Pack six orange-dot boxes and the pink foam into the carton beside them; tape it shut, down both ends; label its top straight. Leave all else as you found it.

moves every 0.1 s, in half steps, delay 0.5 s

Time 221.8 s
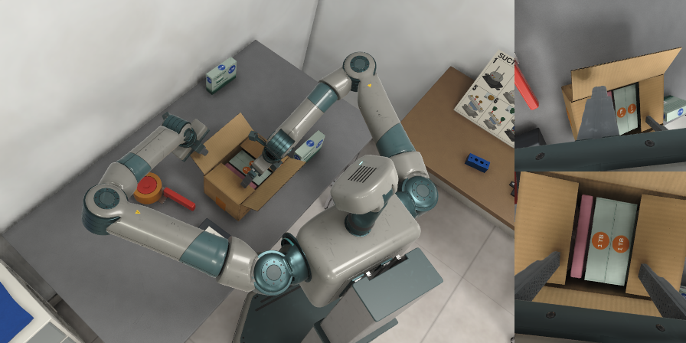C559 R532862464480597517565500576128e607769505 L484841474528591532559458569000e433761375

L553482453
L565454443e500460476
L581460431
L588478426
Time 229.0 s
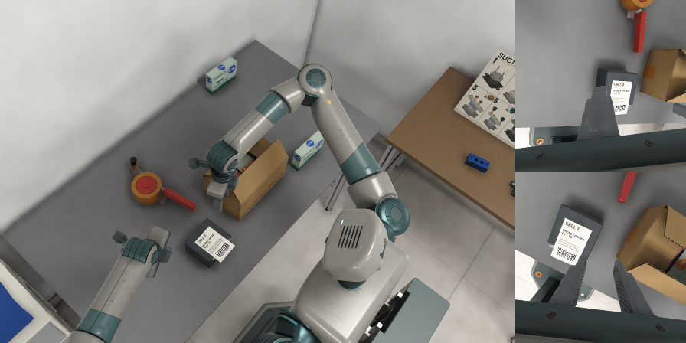C559 R502836421500600499533501594044e565755476 L463836379514591539530458586000e437757270

R443546544500508500500
R418568561500510500500
R409574570500512500500
R407578571502512502500
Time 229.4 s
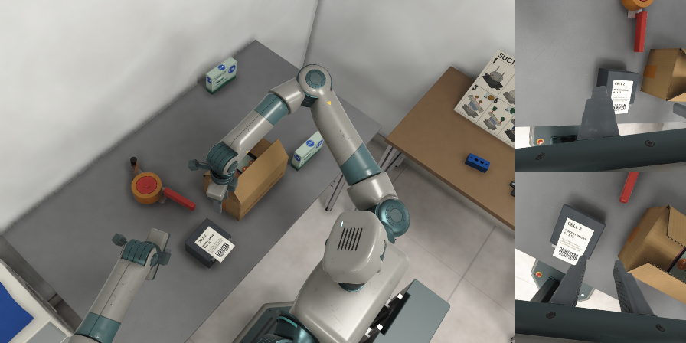C559 R502836419500600500533500594044e565755476 L463835378514591540530458586000e438757270

R406576573502512502500
R407576571502512502500
R406576573502512502500e445562472
R407578571502512502500e442562465
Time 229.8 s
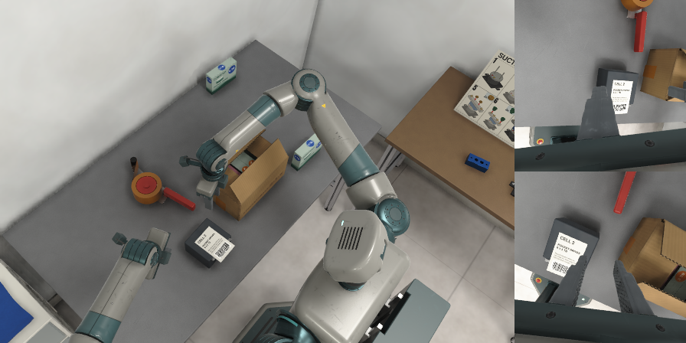C559 R493843426501600499537500593044e562760475 L463835378514591540530458586000e438757270

R407578571502512502500
R407576571502512502500
R411572568502512502500
R438552550
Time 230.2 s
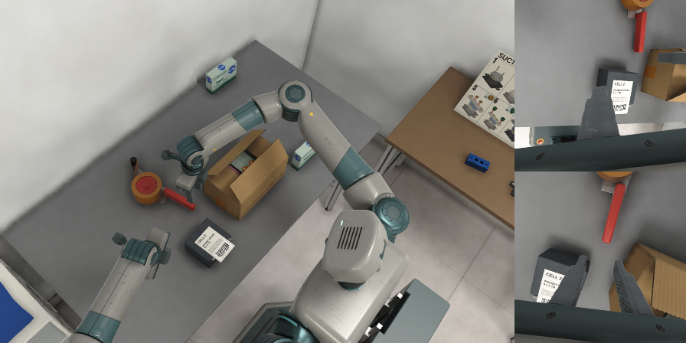C559 R478855437501600499543500590044e554770473 L463835378514591540530458586000e438757270

R466528527
hold
R499498504
hold
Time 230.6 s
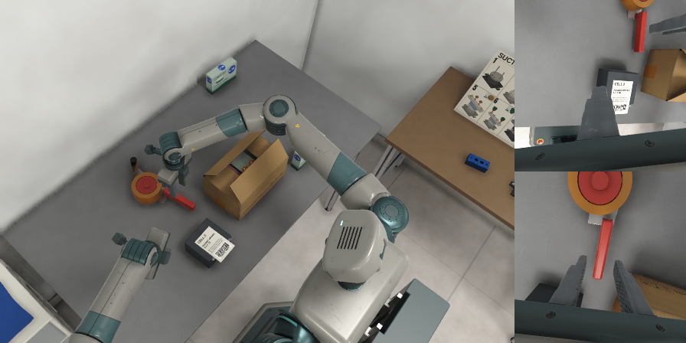C559 R460870450501600499550500587044e542783465 L463835378514591540530458586000e438757270

hold
hold
hold
R500498498
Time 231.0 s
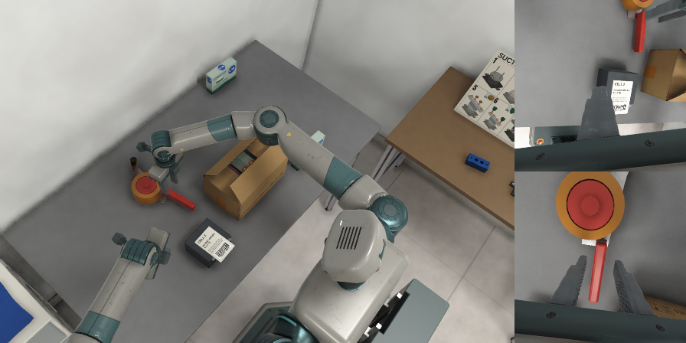C559 R456873453501600499551500586044e539786462 L463835378514591540530458586000e438757270

hold
R500498498
hold
hold
hold
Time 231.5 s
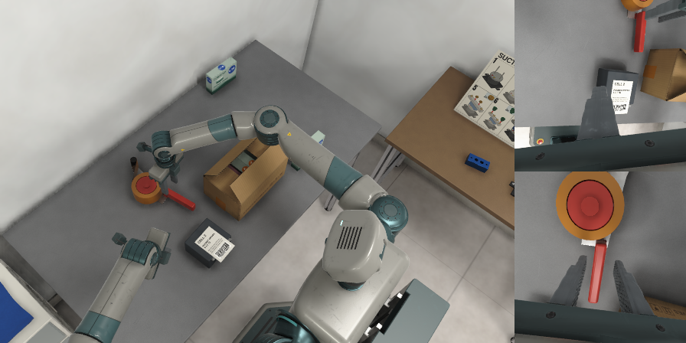C559 R456873453500600500551500586044e539786462 L463835378514591540530458586000e438757270

R502542498
R504584499
R504610499
R504602501502500502500
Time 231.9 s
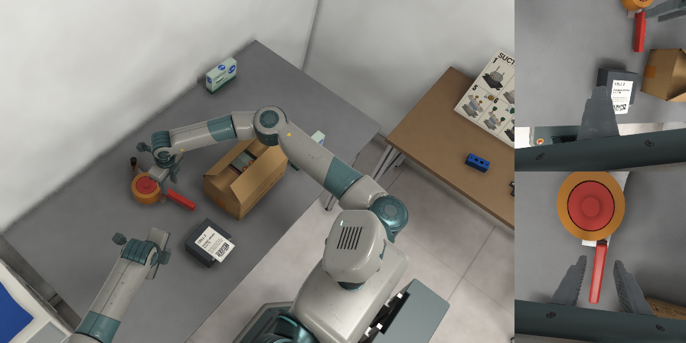C559 R455873453500600500551500586044e539786461 L463835378514591540530458586000e438757270

R504566501
R504534501
hold
hold
hold
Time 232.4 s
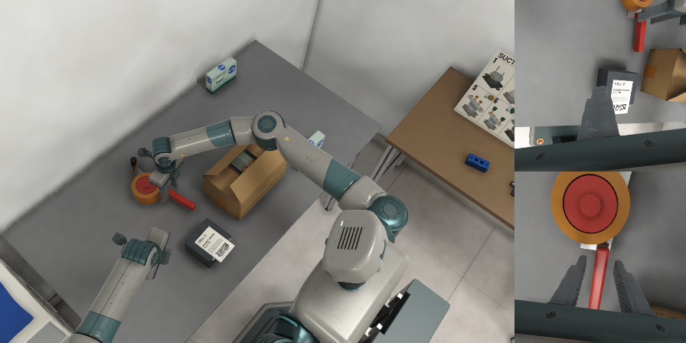C559 R455886453500600500551500586044e537795459 L463835378514591540530458586000e438757270

R502498500500500500460
R502498500500500500460
R502498498500500500474
hold
